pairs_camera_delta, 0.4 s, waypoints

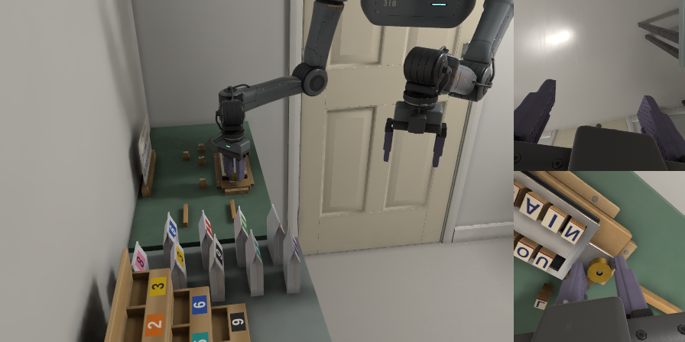R -69 9 1463, 2 87 49, 79 28 -55, 33. L 346 -31 1034, 2 87 48, -95 -13 27, 94. Base. Camera 773, -2 -87 -48

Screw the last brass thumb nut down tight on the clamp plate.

R: position x=+0 y=+0 z=+0 rotation rx=-0.1 ry=-3.7 rz=-2.0 grip=-18 | L: position x=+0 y=+0 z=+0 | base forward=+0 left=+0 turn_left=+0.0
